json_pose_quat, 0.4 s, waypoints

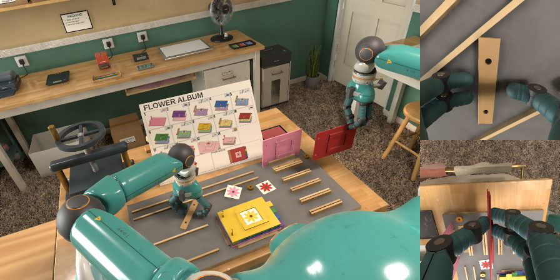R 444 -390 1084, 1 0 -100, -100 1 -1, 0, tips 0 -7 145, 12 7 146, -12 6 146. L 480 162 900, 1 1 -100, -65 -76 -2, 36, tips 0 27 131, 12 -26 131, -12 -26 130. Base. Camera -157 262 1638, 78 -23 -59, -35 -93 -10
{"right": {"position": [0.444, -0.390, 1.084], "rotation": [0.004, -0.704, 0.711, -0.004], "gripper": 0.000, "thumb": [0.000, -0.007, 0.145], "index": [0.012, 0.007, 0.146], "middle": [-0.012, 0.006, 0.146]}, "left": {"position": [0.480, 0.162, 0.900], "rotation": [0.008, -0.938, 0.348, -0.003], "gripper": 0.036, "thumb": [0.000, 0.027, 0.131], "index": [0.012, -0.026, 0.131], "middle": [-0.012, -0.026, 0.130]}, "base": [0.000, 0.000, 0.000]}

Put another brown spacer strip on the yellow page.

{"right": {"position": [0.444, -0.390, 1.085], "thumb": [0.000, 0.013, 0.134], "index": [0.012, -0.010, 0.137], "middle": [-0.012, -0.016, 0.134]}, "left": {"position": [0.476, 0.161, 0.900], "rotation": [0.008, -0.937, 0.348, -0.003], "thumb": [0.000, 0.027, 0.130], "index": [0.012, -0.026, 0.130]}}
